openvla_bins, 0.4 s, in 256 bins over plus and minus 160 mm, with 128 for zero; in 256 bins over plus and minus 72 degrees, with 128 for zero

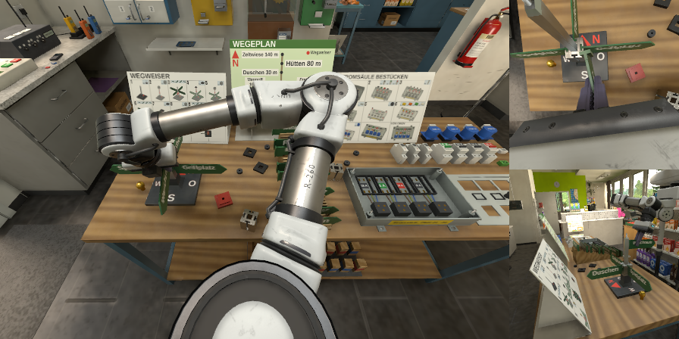R -251 -5 570, -7 24 97, 99 -12 10, 3. Base. Camera 1463, 0 -65 -76

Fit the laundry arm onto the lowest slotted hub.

92 136 161 119 137 138 1 128 128 128
